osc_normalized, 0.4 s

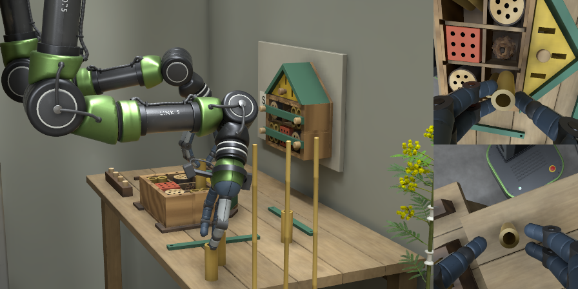R 270 -325 91, -21 13 -97, 43 90 2, 42, tips 0 -30 146, 12 29 147, -12 29 147. L 454 8 144, -5 1 -100, 98 -18 -6, 16, tips 0 16 145, 12 -17 147, -12 -17 147. Base. Camera -424 -1413 555, 53 82 -22, 84 -55 -1

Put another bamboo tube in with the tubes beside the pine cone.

[0.000, 0.000, 0.000, 0.000, 0.000, 0.000, 0.33, 0.000, 0.000, 0.000, 0.000, 0.000, 0.000, 0.000, 0.000, 0.000, 0.004, 0.003, -0.143, 0.000, 0.000, 0.000, 0.97, 0.000, 0.000, 0.000, 0.000, 0.000, 0.000, 0.000, 0.000, 0.000, 0.000, 0.000, 0.000]
